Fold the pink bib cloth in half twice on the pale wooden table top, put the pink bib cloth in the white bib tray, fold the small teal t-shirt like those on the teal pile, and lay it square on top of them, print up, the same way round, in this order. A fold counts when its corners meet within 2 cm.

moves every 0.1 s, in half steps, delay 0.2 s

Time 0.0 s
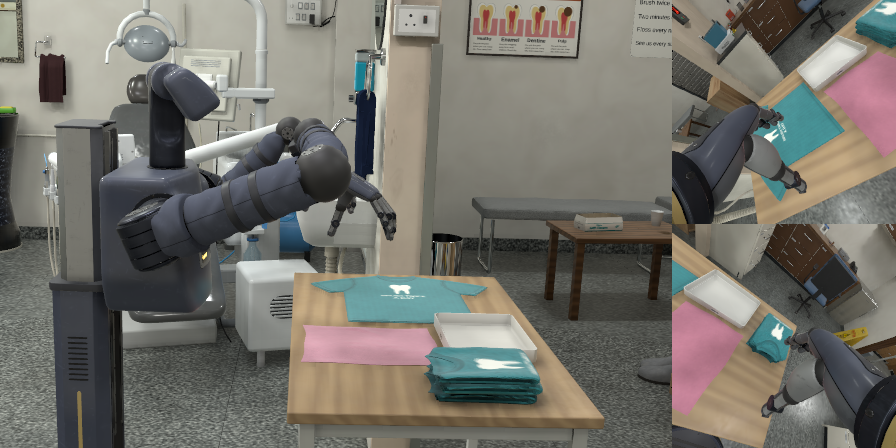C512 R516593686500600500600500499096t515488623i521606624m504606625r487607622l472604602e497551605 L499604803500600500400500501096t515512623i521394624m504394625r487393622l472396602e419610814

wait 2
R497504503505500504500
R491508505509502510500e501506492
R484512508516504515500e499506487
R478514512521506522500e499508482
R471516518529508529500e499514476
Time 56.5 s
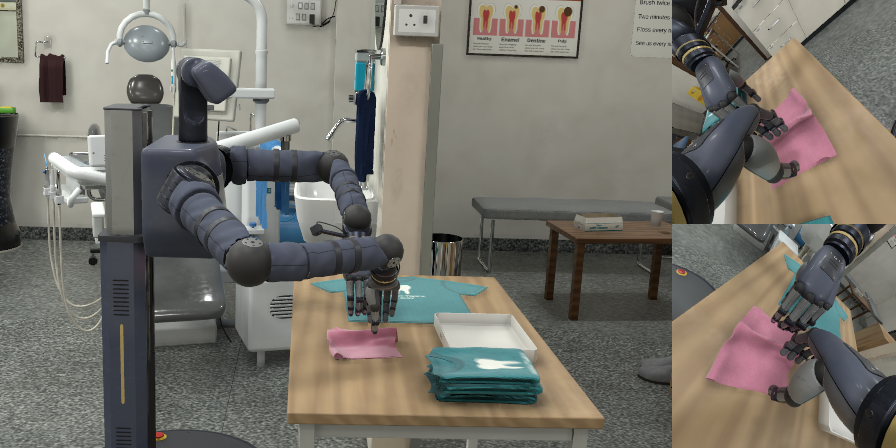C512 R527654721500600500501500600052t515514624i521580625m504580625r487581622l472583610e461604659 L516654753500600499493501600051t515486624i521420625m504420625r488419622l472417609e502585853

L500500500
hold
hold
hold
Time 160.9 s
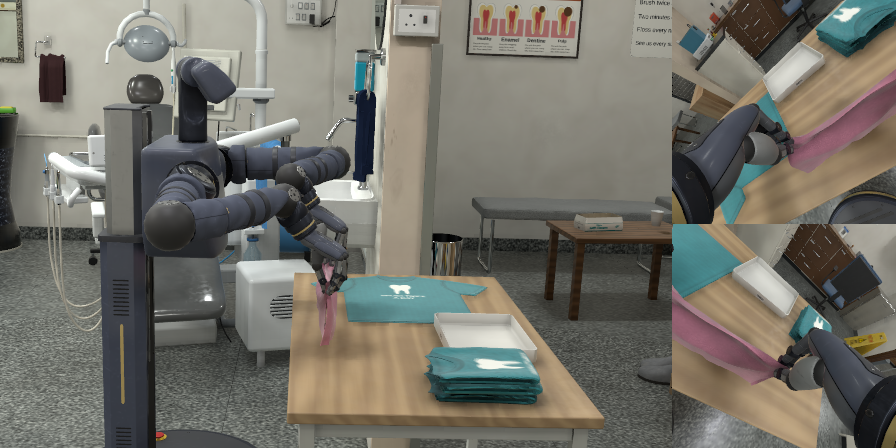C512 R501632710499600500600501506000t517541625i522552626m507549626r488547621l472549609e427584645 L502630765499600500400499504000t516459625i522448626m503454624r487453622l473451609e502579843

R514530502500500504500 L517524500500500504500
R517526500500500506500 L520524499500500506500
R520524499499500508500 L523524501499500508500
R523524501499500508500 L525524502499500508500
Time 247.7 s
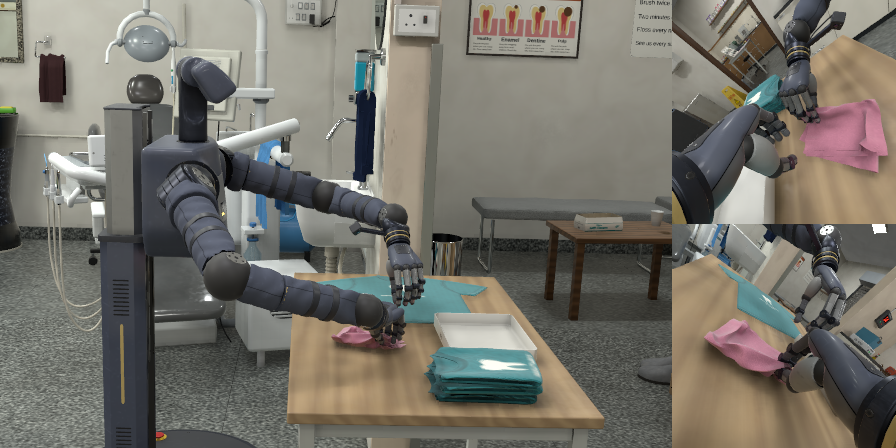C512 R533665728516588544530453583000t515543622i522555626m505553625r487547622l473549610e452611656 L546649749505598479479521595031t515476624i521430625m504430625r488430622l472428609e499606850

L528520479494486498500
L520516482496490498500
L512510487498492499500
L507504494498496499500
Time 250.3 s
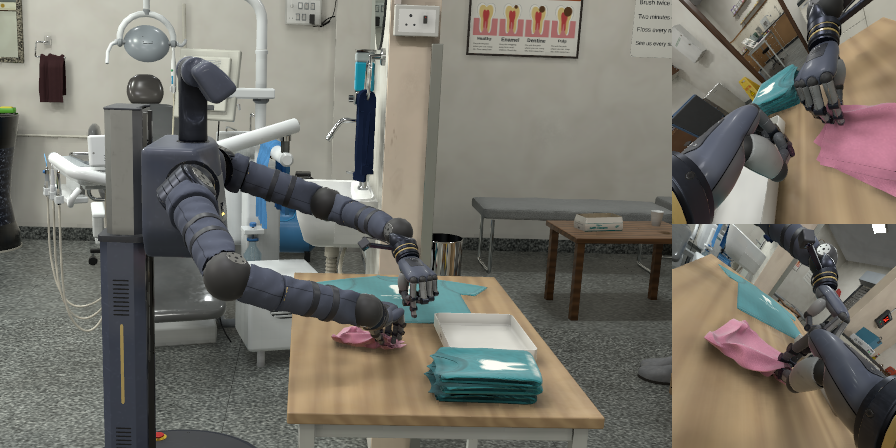C512 R533665728516588544530453583000t515543622i522555626m505553625r487547622l473549610e452611656 L553654744509597476468526591000t523456583i517452624m506456574r490460568l478461560e498609844

L498510488t499500498i500498501
L495514485i500498501
L493516484i500499500
L493516486
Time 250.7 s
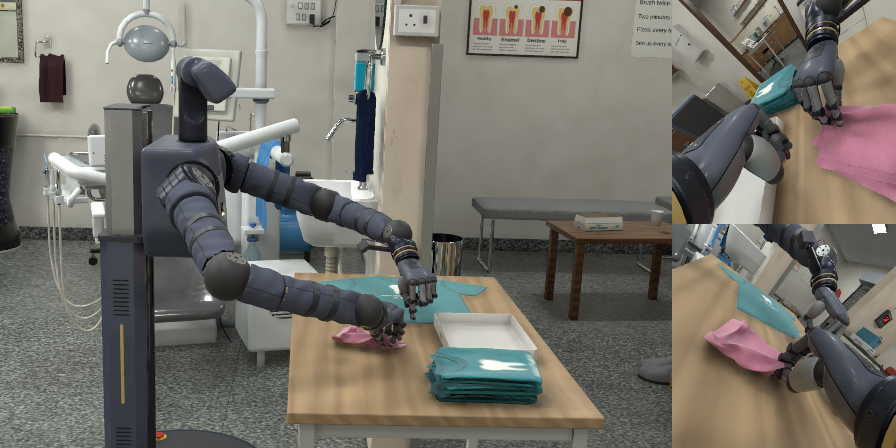C512 R533665728516588544530453583000t515543622i522555626m505553625r487547622l473549610e452611656 L552656742508597476468526591000t521456581i517452625m506456574r490460566l477461560e498610841

L493516486
L495518487i500501500
L494518489i500500501
L491518490i500501500
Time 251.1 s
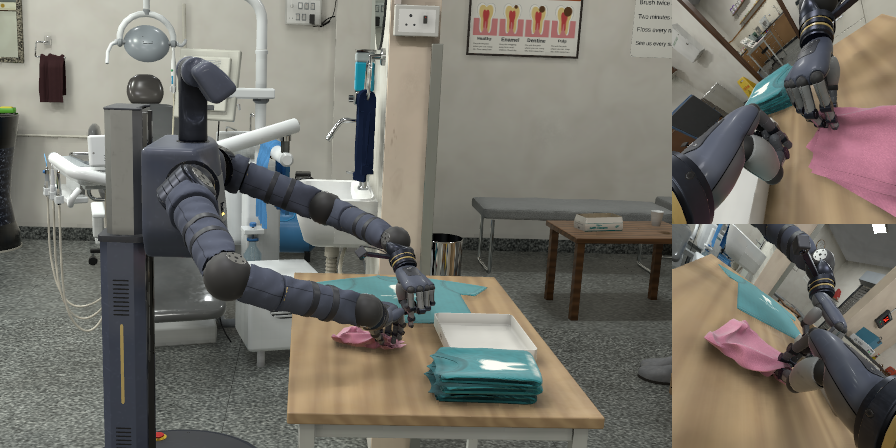C512 R533665728516588544530453583000t515543622i522555626m505553625r487547622l473549610e452611656 L551659739508597475468526591000t521456581i517452624m506456574r490460566l477461560e497612838

L491520490
L490520492
L491520494i500499500
L493520495
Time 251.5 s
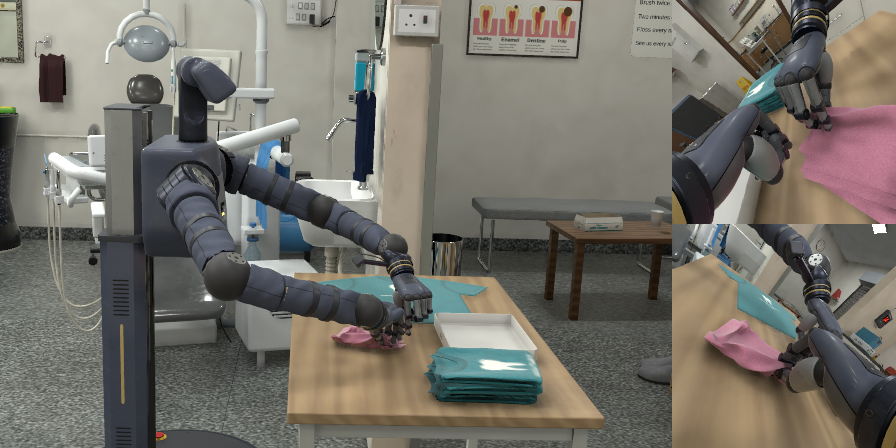C512 R533665728516588544530453583000t515543622i522555626m505553625r487547622l473549610e452611656 L549664736508597476468526591000t521456581i517453624m506456574r490460566l477461560e497614837

L496518498
L498514499i500498501
L498512499t500499500i500498501
hold
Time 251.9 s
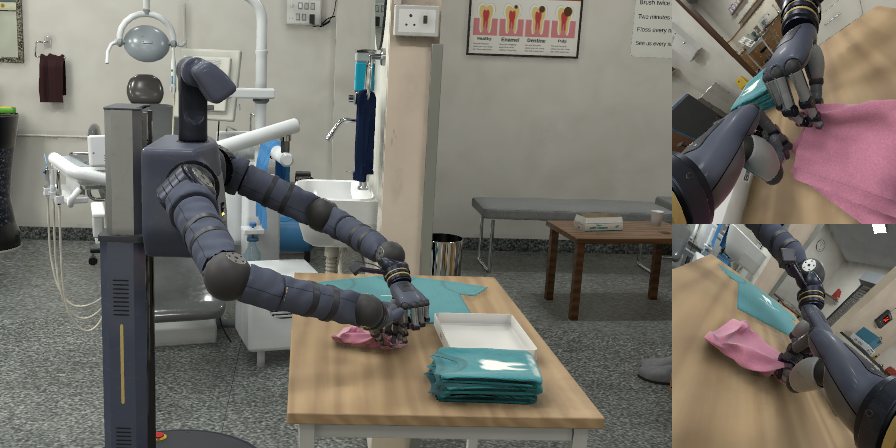C512 R533665728516588544530453583000t515543622i522555626m505553625r487547622l473549610e452611656 L548668736508597476468526591000t521457580i518455624m506456574r490460566l477461560e496616836

L499502502i499499500
hold
Li499499500
hold
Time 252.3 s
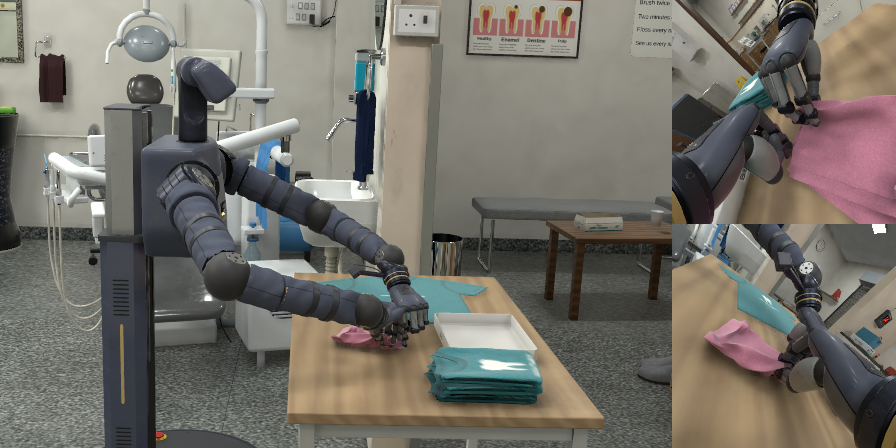C512 R533665728516588544530453583000t515543622i522555626m505553625r487547622l473549610e452611656 L548669736509597475468526591000t521456580i517453624m506456574r490460566l477461560e495617836

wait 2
L499500502
L500502504
L500502506
L499502508
L499502508
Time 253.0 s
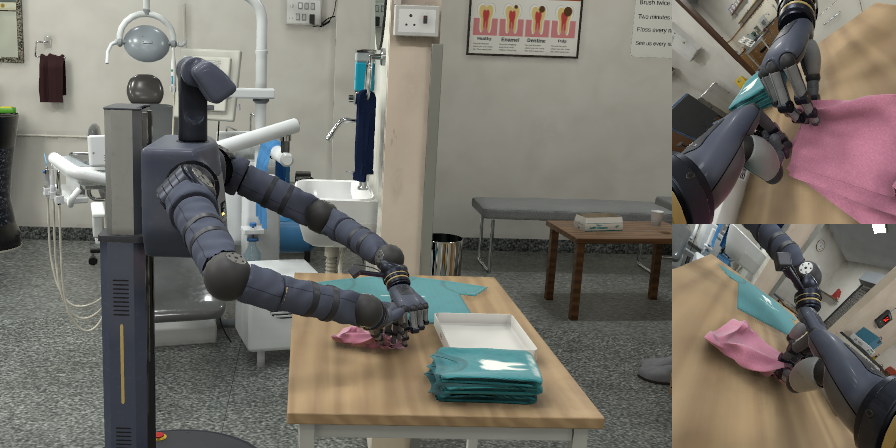C512 R533665728516588544530453583000t515543622i522555626m505553625r487547622l473549610e452611656 L548669736509597475468526591000t521456580i517452624m506456574r490460566l477461560e495617837

L499502508
L499502508i500501499
L499502508i500503499
L499502508
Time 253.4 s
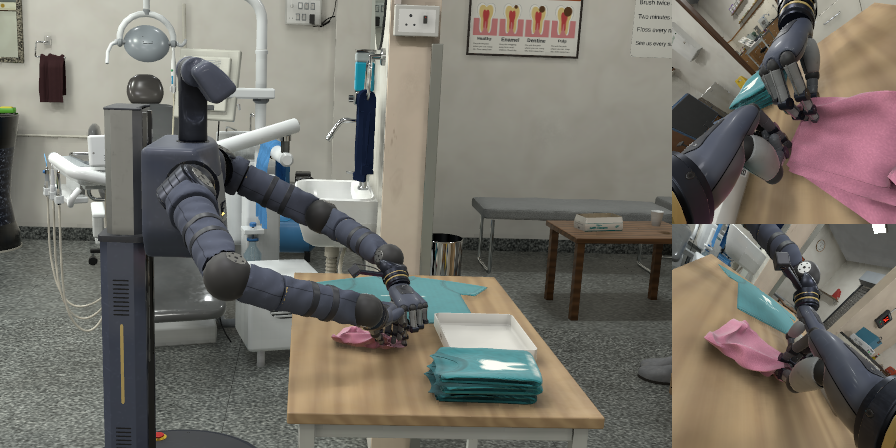C512 R533665728516588544530453583000t515543622i522555626m505553625r487547622l473549610e452611656 L547669738509597475468526591000t521456580i517451625m506456574r490460566l477461560e495617839

Li501504498
L500502504i501505498
Li501507497
Rm500489495 Li501507497
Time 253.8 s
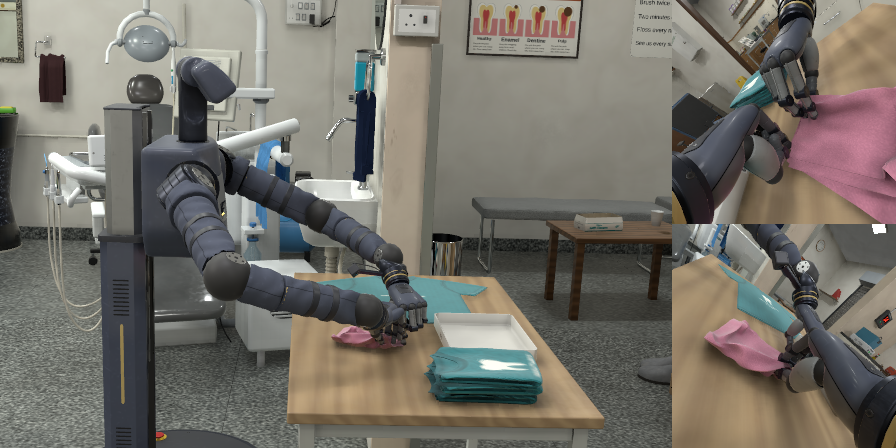C512 R533665728516588544530453583000t515543622i522555626m505553625r487547622l473549610e452611656 L547669739509597475468526591000t521456580i518454623m506456574r490460566l477461560e495617840

Li501507497
Li501506498
Rt504530484i497477490
hold
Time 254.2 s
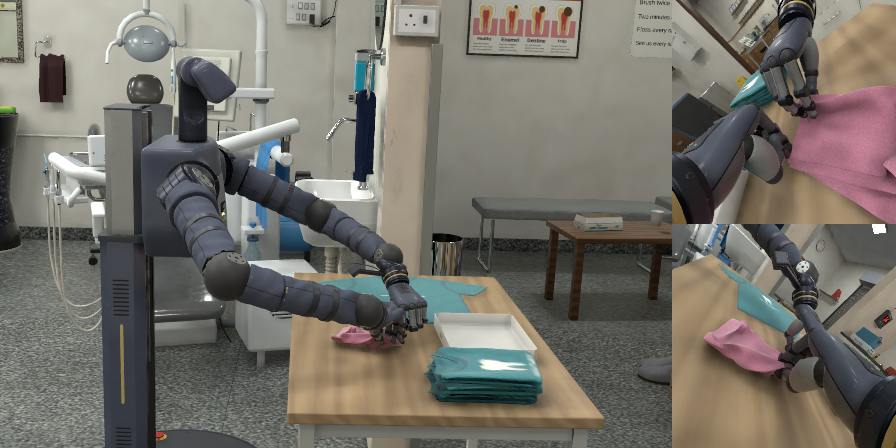C512 R533665728516588544530453583000t515543622i522555626m504553625r487547622l473549610e452611656 L547669739508597475468526591000t521456580i519460621m506456574r490460566l477461560e495617840

Li500501499
Rt504531483 Li500500499
Rm501489494 Li500500499
Li500499500
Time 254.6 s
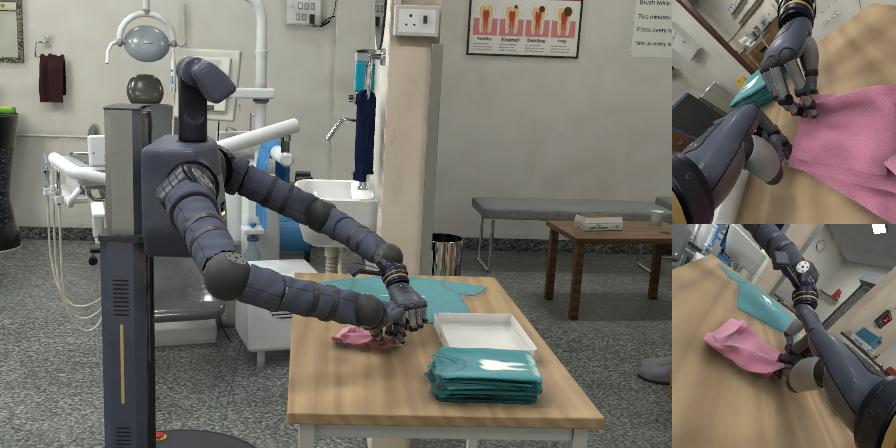C512 R533665728516588544530453583000t516543623i523554627m504553626r487547622l473549610e452611656 L547669739508597476468526591000t521457581i518457623m506456574r490460566l477461560e495617840

Li500499500
Li500498500
L499500502i499497500
L500500504i499497501
L501500507i499497501
L501500507i499497501
L501502507i500499500
L501500507i500499500
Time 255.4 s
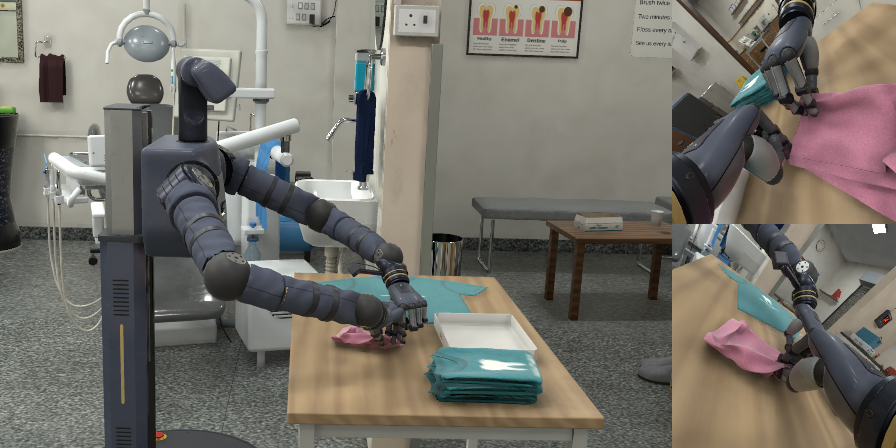C512 R533665728516588544530453583000t516543623i523554627m504553626r487547622l473549610e452611656 L547669740509597476468526591000t521456580i518455624m506456574r490460566l477461560e495617841

L501500507i500499500
L502500505
L500500504
L500500504
